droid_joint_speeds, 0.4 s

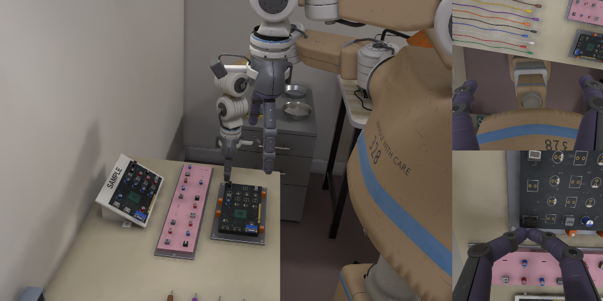R joints 79 65 -103 96 -67 -7 42, 328 -455 58, 0 0 -100, 21 98 0, 0, tips 0 -7 145, 0 7 145. L joints 158 -16 -133 74 -31 78 -72, 349 6 469, 0 0 -100, 0 -100 0, 126, tips 0 75 146, 0 -74 147. Torso joints 571. Base. Camera 493 626 848, -12 -83 -54, -99 11 6

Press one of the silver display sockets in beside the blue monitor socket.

[0.06, -0.52, -0.04, -1.33, -0.02, 0.46, -0.71, 0.82, 0.000, -0.011, 0.001, 0.000, 0.015, 0.001, 0.00, 0.01, 0.00, 0.01, 0.00, -0.01, 0.00, 0.00, 0.000, 0.000, 0.000, 0.000, 0.000, 0.000, 0.001, 0.000, 0.000, 0.000]
